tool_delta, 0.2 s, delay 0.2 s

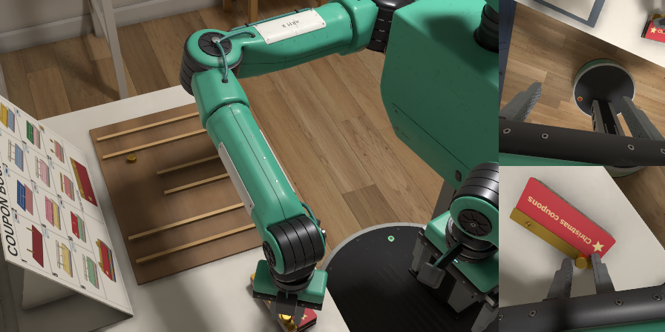R 63 1013 561, -1 100 1, 98 1 -21, 27. L 282 826 492, 0 100 0, -55 0 84, 110. Base. Camera 1059, 0 75 66, 100 0 0

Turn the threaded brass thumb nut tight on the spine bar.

R500500500500500501473 L500500500 B500500500
